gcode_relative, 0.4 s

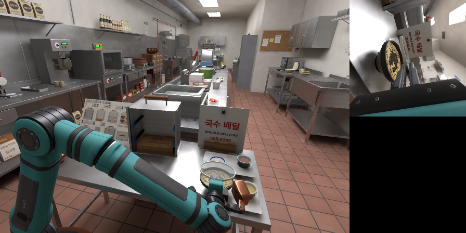R 184 -767 134, 97 -21 -12, 12 -2 99, 9. Base. Camera -412 -630 634, 93 5 -36, 6 -100 1

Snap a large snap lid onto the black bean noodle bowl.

G91 G1 X3.0 Y-0.5 Z-18.0 A0.4 B-0.5 C-0.5 S0.4
